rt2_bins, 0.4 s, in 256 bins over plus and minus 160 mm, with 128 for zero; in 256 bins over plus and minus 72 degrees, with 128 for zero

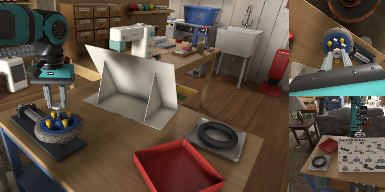R 382 246 166, 0 -1 -100, -93 37 0, 29. Camera 337 -352 488, 45 77 -45, 88 -47 7

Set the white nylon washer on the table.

0 168 141 127 128 128 145 254
